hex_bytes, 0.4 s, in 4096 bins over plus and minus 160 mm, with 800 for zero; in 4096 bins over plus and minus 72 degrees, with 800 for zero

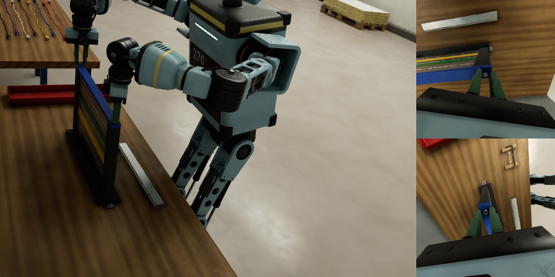R -363 620 1517, 0 100 1, 92 -1 40, 18. L -158 622 1134, -1 100 0, 14 0 -99, 18. Base. Camera 946, 10 49 87, 98 -20 0

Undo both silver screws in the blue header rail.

7FE7F47FE8027FB962EFF7FC801806805801967F1B800800800
